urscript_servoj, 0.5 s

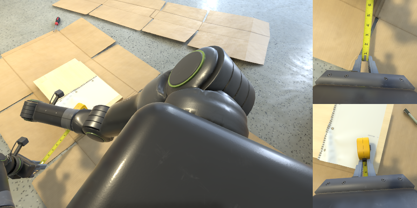R joints 43 -4 41 -24 -86 100, 619 -210 106, 3 -42 -91, -100 -8 0, 12. L joints 45 -9 32 12 -70 -73, 600 21 64, 2 -26 -97, -100 -8 0, 19. Torso joints 100. Camera 88 -62 799, 26 -49 -83, -88 -48 0
servoj([0.7489, -0.0718, 0.7196, -0.4239, -1.5045, 1.7479]) # right
rq_move(226) # right
servoj([0.7769, -0.1529, 0.5602, 0.2131, -1.2197, -1.2789]) # left
rq_move(212) # left
set_torso([0.100])

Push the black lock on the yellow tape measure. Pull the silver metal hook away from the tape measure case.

servoj([0.7452, -0.0679, 0.7442, -0.4217, -1.5221, 1.7357]) # right
rq_move(255) # right
servoj([0.7769, -0.1529, 0.5615, 0.2129, -1.2202, -1.2788]) # left
rq_move(255) # left
